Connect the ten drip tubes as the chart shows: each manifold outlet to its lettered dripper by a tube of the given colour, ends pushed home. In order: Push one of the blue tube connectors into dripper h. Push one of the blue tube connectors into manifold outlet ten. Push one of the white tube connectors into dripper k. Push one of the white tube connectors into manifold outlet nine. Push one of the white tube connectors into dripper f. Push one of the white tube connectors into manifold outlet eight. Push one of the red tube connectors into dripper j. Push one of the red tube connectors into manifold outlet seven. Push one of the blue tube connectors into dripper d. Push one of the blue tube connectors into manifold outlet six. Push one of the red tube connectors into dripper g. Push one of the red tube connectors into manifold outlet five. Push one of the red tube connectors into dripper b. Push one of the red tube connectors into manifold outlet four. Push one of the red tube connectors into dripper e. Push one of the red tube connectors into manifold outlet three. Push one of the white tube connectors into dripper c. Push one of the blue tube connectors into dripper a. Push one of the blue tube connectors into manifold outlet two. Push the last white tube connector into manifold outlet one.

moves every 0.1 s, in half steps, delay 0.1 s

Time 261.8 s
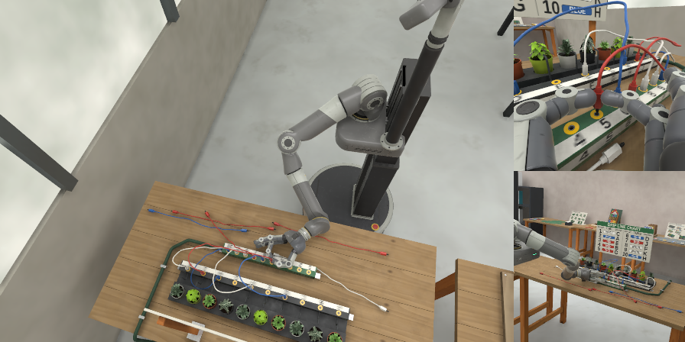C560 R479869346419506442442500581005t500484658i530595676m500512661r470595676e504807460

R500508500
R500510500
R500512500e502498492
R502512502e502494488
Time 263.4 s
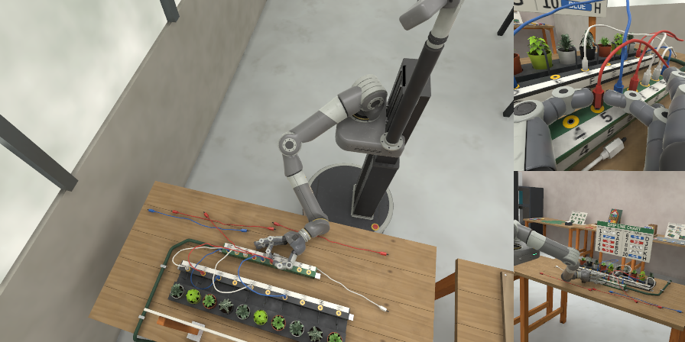C560 R478872346418508443443500582018t500477659i530600675m500519661r470600675e505807458

R498498496517524473500i500513491r500517488e503490482
R498498496517528465500i500511492r500511492e503474468
R498498496517532461500i500511491r500509493
R498498498517534459500t500501500i500508493
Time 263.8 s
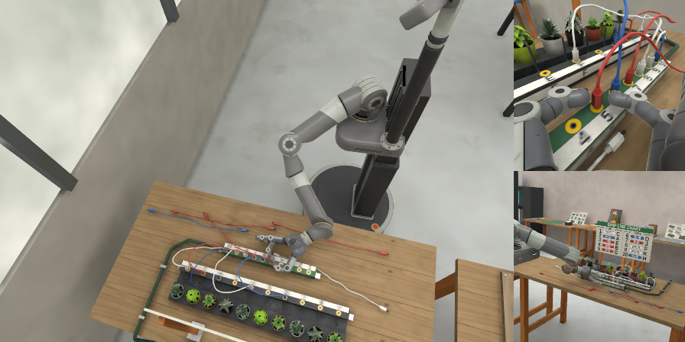C560 R478873346414528458456501590023t500476658i530616664m500522660r470619662e505804455

R498500498515534457500i500504496r500503497
R498500498511530460500t500505500i500504496m500496500r500502498e511482464
R498502500507526466500t500505500m500495500
R498500500505522472500m500495500
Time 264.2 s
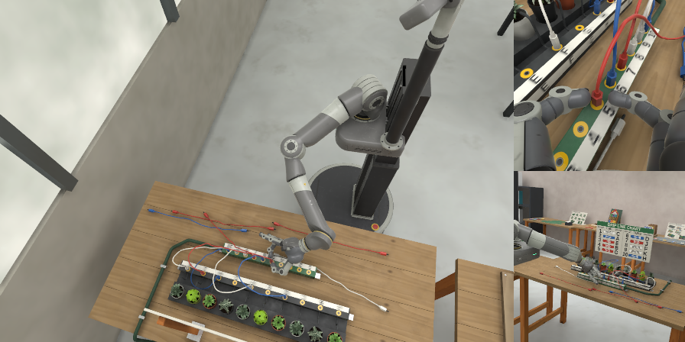C560 R477873346420558483480500598021t500477658i530620661m500521660r470622660e508803448

R500500500503512482500t500500499m500495500
Rt500498500m500495500
Rm500495500
Rt500503498i500504496m500496497r500502498
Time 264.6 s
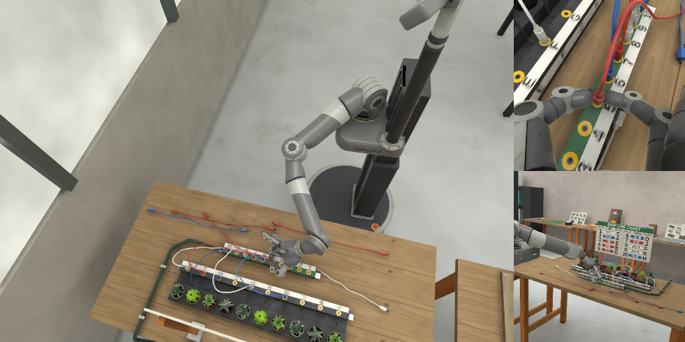C560 R478874346427568493490500599012t500479658i530620661m500515660r470622659e509802445

Rt500510495i500501499m500487492r500499501
Rt500516491i500497502m500479485r500495504
Rt500515491i500495504m500478485r500492506
Rt500516492i500494504m500476485r500491506
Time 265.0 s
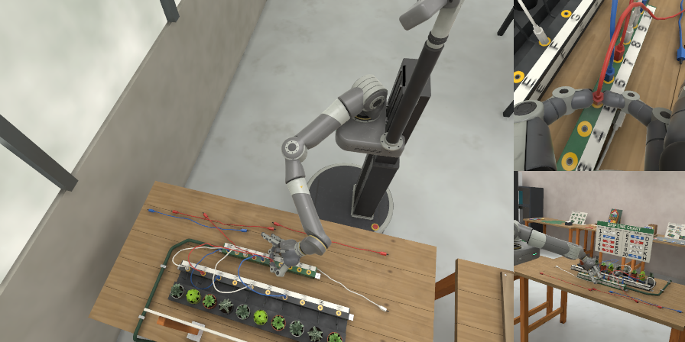C560 R477874346427568493490500599008t500482656i530615665m500513659r470618663e509802445

Ri500496503r500492506
Rr500492505
Ri500501500r500492505
hold
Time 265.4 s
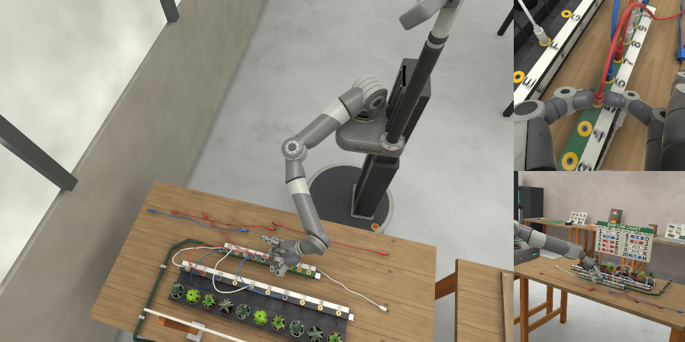C560 R477874346427568493490500599007t500483657i530608670m500513659r470609669e509802445

Rm500475484r500493504
R498498502i500497502r500494503
Ri500495503
Rr500497501
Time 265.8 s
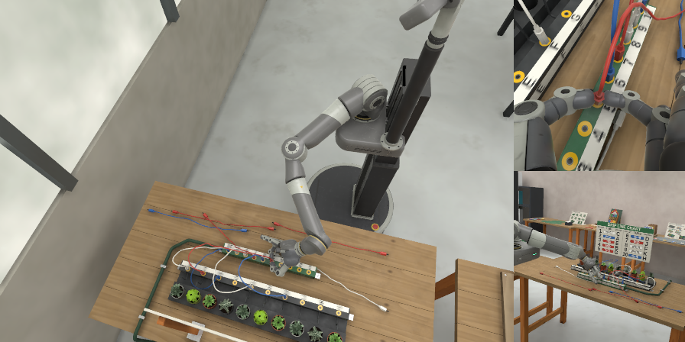C560 R477874346427568492490500599007t500483657i530608670m500513659r470601674e509802445

R500498502i500498501r500496501
Ri500498501r500496501
hold
R500496502
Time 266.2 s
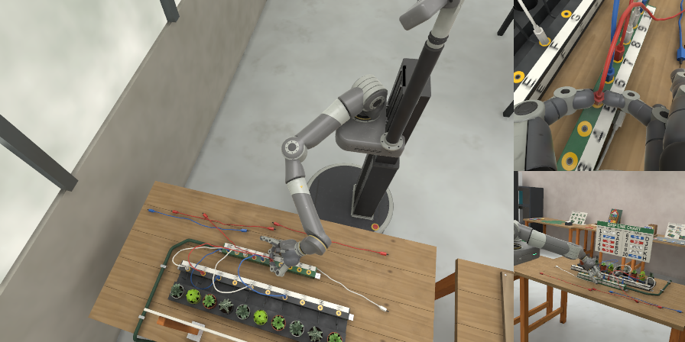C560 R477874346427568492490500599007t500482657i530603673m500513659r470595676e509802445

R500492502i500498501
R500480502
R500464502500498500500
R500446502500494500500i500498501
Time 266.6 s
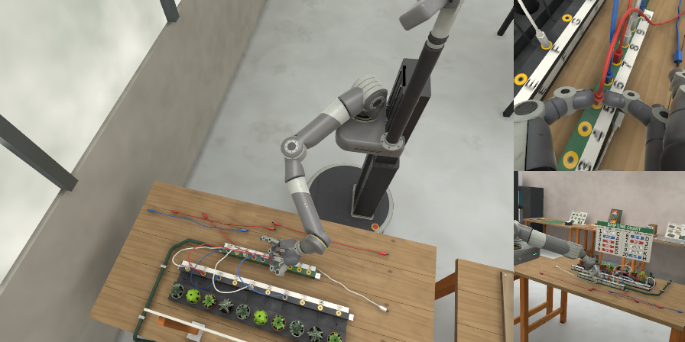C560 R477870347427568492489500599007t500482657i530601674m500513659r470594676e508799446

R500426500500492500500
R500406500500490500500e477460523
R500392502500490500500e477456525
R500384502500488500500e477448525
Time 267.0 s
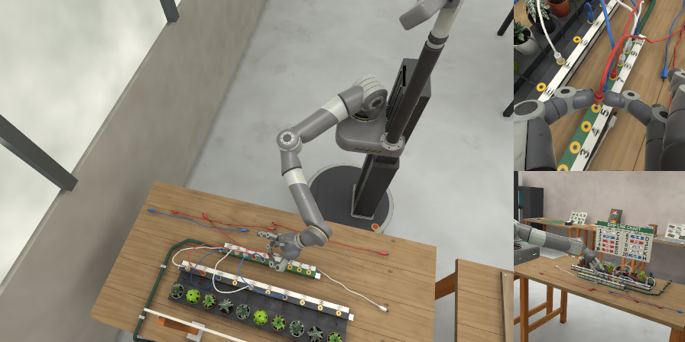C560 R477850347428568486482501598007t500482657i530600675m500513659r470594676e502791451

R500382500502488500500e481446521
R496388498502488500500e485446517
R488394494500488500500e487450518
R472412487500488500500e490458514
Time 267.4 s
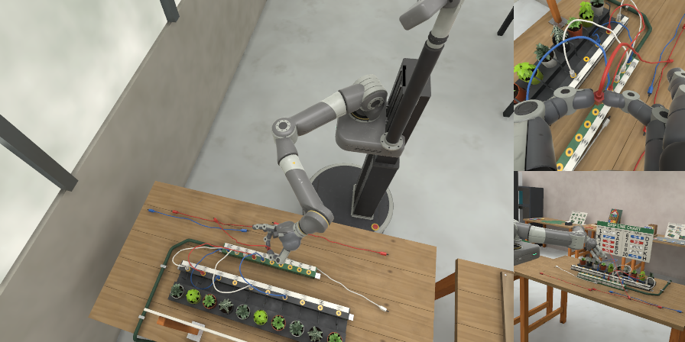C560 R477828346429568480473500596007t500482657i530600675m500513659r470594676e499781455

R453434478500486500500e494474510
R433460464500486502500e500490498
R412480455498488502500e504498490
R402494449498486502500e507504482
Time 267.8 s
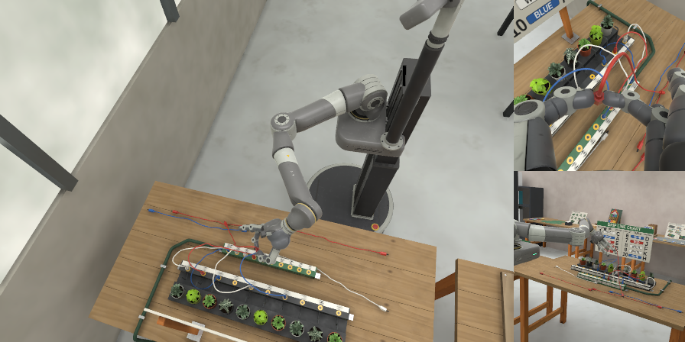C560 R462815338432568473463500593007t500482657i530600675m500513659r470594676e499775455

R398498445498486502500e511500476
R404510451496488504500e513508470
R419526459496488504500
R439548468496490502500
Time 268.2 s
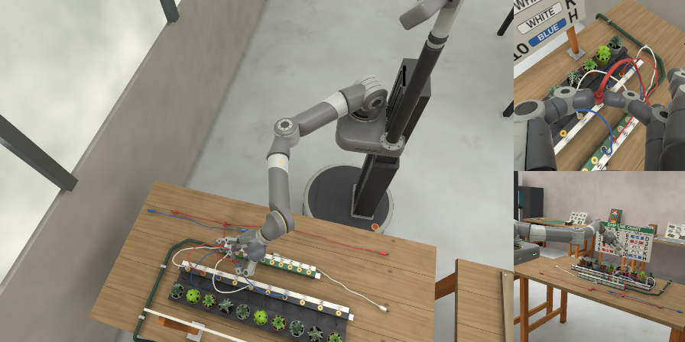C560 R444816328434568468456499590007t500482657i530600675m500513659r470594676e501775449

R459572479496494502500
R480596489
R492612496498498502500e510556496
R500618500e512562496
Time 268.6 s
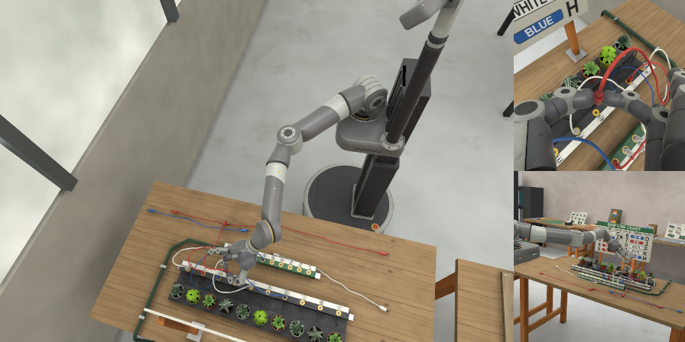C560 R436836324435567465452500588007t500482657i530600675m500513659r470594676e505784444

R502620500e518560493
R502610500
R502600502t500517491i500499500m500474484
R502580502
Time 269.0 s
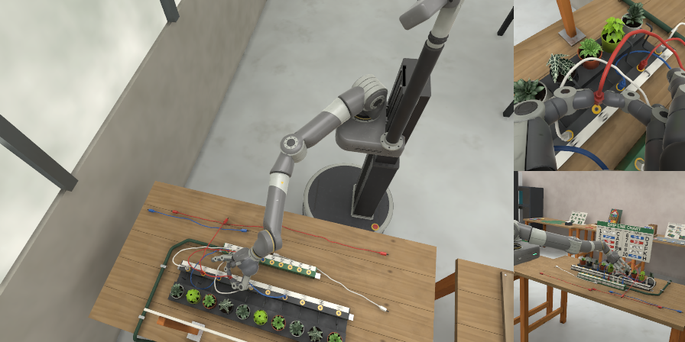C560 R436857324435567464452500588007t500482657i530600675m500513659r470594676e508793442

R502560502i500498501m500474483
R504540500i500497501
R502524502
R502512502
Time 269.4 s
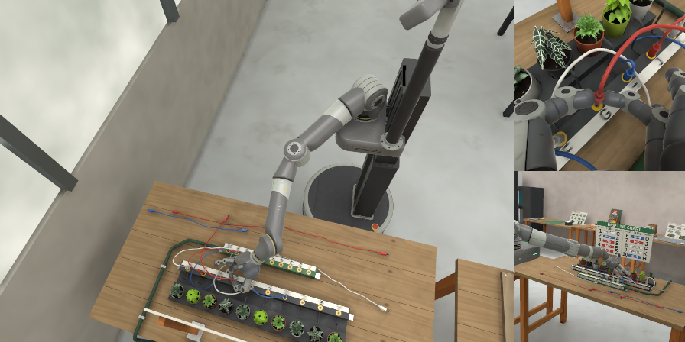C560 R436869324435567464452500588007t500483657i530596676m500513660r470594676e512798440

hold
hold
hold
hold
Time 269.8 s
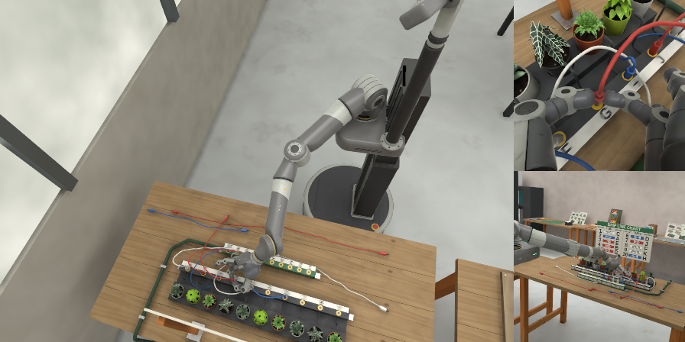C560 R436870324435567464452500588007t500483657i530595676m500513660r470594676e512798439

R500504500
R500508500
R502510500
R502512500
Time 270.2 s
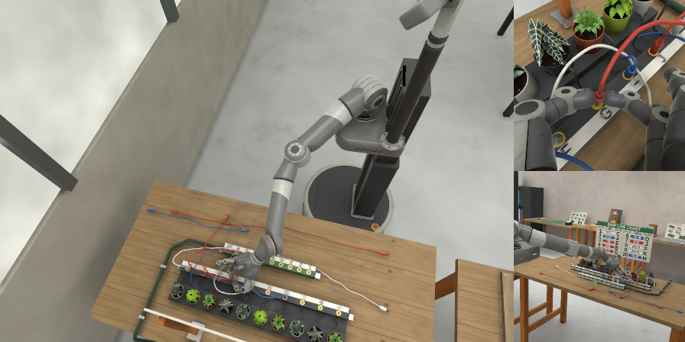C560 R436871324435567464452500588007t500483657i530595676m500513660r470594676e512799439

R500514500
R500514500e502496494
Re500496498
hold
